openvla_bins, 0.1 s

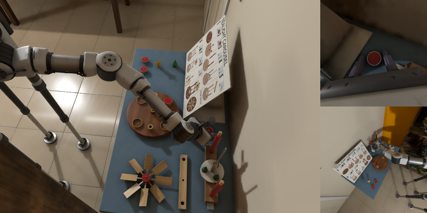R 212 103 1026, 59 5 81, 56 69 -45, 49. Base. Camera 940, 0 -54 -84

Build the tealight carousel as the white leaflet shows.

128 128 128 128 128 128 78 128 128 128
